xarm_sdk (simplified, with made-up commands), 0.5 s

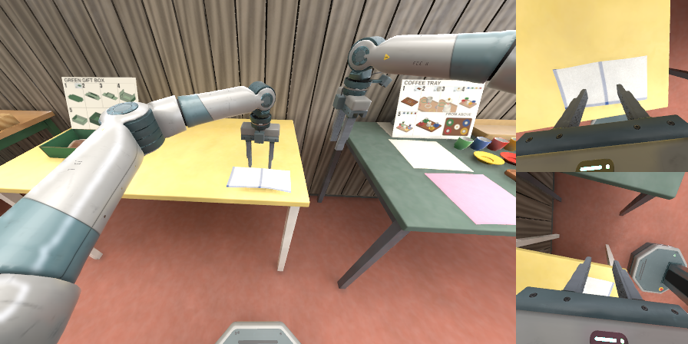R 666 -281 181, 0 0 -100, -100 0 0, 49. L 673 -10 76, 0 0 -100, -12 -99 0, 67. Base. Head 0 41. Camera 140 -2 507, 75 0 -66, 0 -100 0
right.set_servo_cartesian([666.2, -280.6, 180.8, 180.0, 0.0, -90.2])
right.set_gripper_position(324)
left.set_servo_cartesian([672.6, -10.1, 76.1, -179.7, 0.2, -6.8])
left.set_gripper_position(445)
base.move(0.0, 0.0, 0.0)
head.move(-0.1, 41.4)

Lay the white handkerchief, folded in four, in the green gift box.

left.set_servo_cartesian([668.8, -7.7, 47.1, -180.2, 0.2, -6.4])
base.move(-0.2, -0.2, 0.0)
head.move(-0.3, 41.4)
